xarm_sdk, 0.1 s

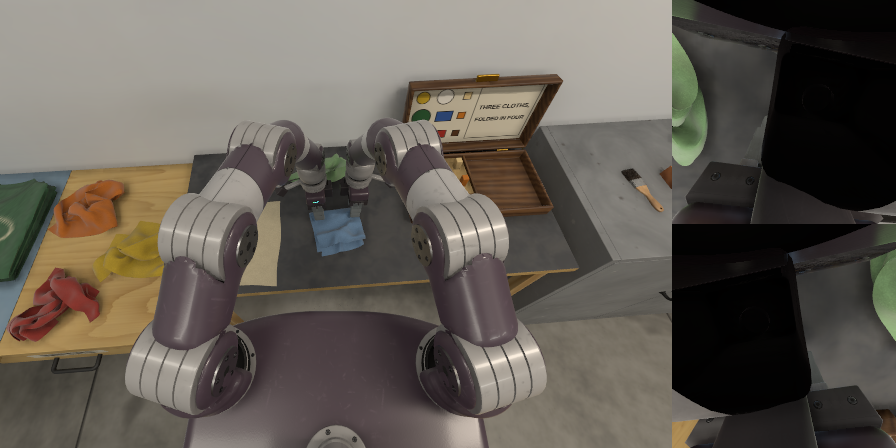R 523 -53 30, -6 4 -100, 99 9 -5, 34. L 514 50 28, -4 -6 -100, -99 -9 5, 34. Base. Head 0 60. Camera 13 1 830, 49 0 -87, 0 -100 0
right.set_servo_cartesian([522.5, -53.0, 30.2, -176.9, -2.4, 95.1])
right.set_gripper_position(312)
left.set_servo_cartesian([514.2, 50.3, 28.3, 177.2, -3.2, -84.7])
left.set_gripper_position(311)
base.move(0.0, 0.0, 0.0)
head.move(0.0, 60.2)

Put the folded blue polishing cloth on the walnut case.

right.set_servo_cartesian([522.2, -53.2, 20.7, -176.7, -2.7, 94.9])
left.set_servo_cartesian([513.6, 49.7, 20.7, 177.2, -3.2, -84.7])
base.move(0.1, -0.1, 0.0)
